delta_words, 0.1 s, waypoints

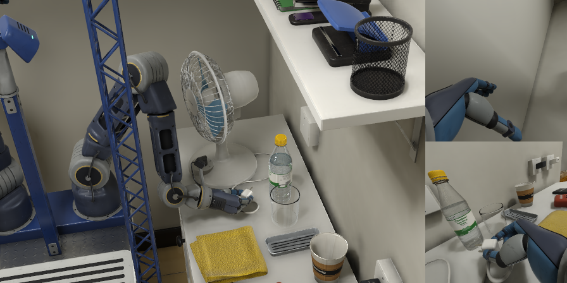R 24 1200 1308, 60 43 67, 73 5 -68, 9, tips 12 24 104, 13 54 105, 5 37 53, -8 36 47. L -669 803 1725, 99 15 -3, -9 40 -91, 81, tips 13 10 103, 18 -89 104, 3 -89 105, -11 -90 102. Camera 1255, -3 61 79, 100 6 0

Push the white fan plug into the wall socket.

R up 3 away 1 close 9t504530487i505472487m500500501r500499500 L right 0
